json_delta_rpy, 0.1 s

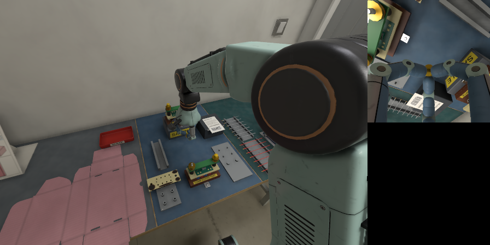R 463 19 154, 1 0 -100, 100 2 1, 9, tips 0 -12 132, 11 6 133, -11 7 133. Base. Camera 61 181 611, 70 -26 -67, -34 -94 0

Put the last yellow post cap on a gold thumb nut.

{"arm": {"position": {"x": -18.9, "y": 3.7, "z": 1.0}, "grip": 0.00}}
